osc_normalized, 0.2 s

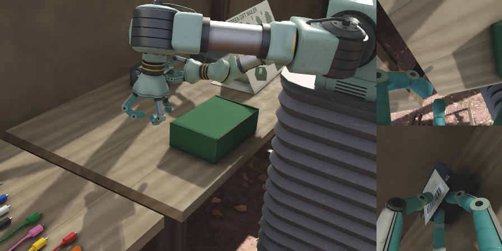R 791 -230 851, 97 9 -20, -20 -2 -98, 24, tips 0 -20 147, 17 10 147, -17 10 146. L 498 261 917, -1 13 -99, 12 -98 -13, 83, tips 0 111 126, 16 -9 108, -16 -10 108. Base. Camera -217 1151 1539, 48 -74 -48, -82 -57 5

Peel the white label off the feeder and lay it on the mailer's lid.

[0.000, 0.000, 0.000, 0.000, 0.000, 0.000, 0.78, 0.000, 0.031, 0.000, -0.026, -0.013, -0.002, 0.020, -0.014, 0.005, 0.000, 0.000, 0.000, 0.000, 0.000, 0.000, -0.18, 0.000, 0.000, 0.000, 0.000, 0.000, 0.000, 0.000, 0.000, 0.000, 0.000, 0.000, 0.000]
